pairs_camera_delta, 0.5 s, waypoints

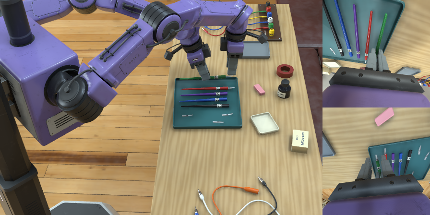R 239 -136 1638, 0 74 67, -3 67 -74, 30. L 152 -112 1662, 37 70 61, 4 -66 75, 8. Camera 1074, -6 -75 -66

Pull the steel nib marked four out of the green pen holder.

R: position x=+5 y=+22 z=+18 | L: position x=+0 y=-1 z=+0 grip=-8
